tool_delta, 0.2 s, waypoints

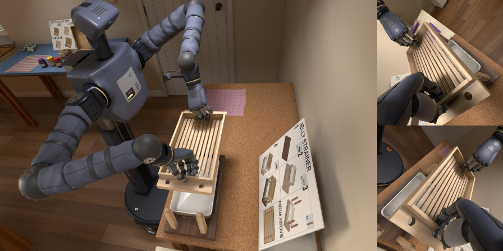R -116 630 427, 22 94 -27, 29 21 94, 3, tips 16 37 124, 22 55 126, 4 56 126, -13 54 122, -28 51 109. L -43 629 722, 32 94 14, 18 -20 96, 4, tips 15 -37 124, 20 -56 125, 4 -56 125, -12 -56 122, -28 -53 110. Base. Camera 917, -11 68 72, 99 16 0

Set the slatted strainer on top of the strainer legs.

R518472532500500498497t502521492i498487495m500495497r501496498l500500500 L525462516499500498496t501483494i500512496m500505497r500503499l500500500 B500500500
